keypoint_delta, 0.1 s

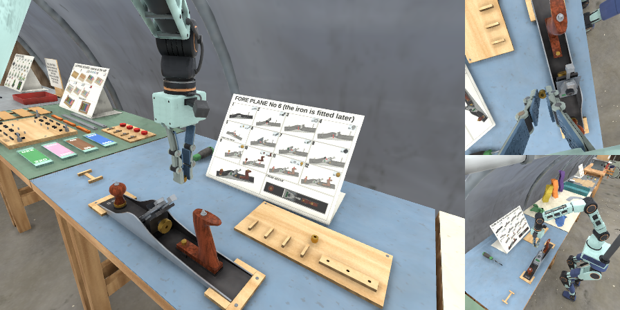R -102 275 510, -1 100 0, -60 0 -80, 15. Base. Camera 423, 2 41 91, 100 -4 0

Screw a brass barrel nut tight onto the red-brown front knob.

R450507517489501489507501512 B500500500
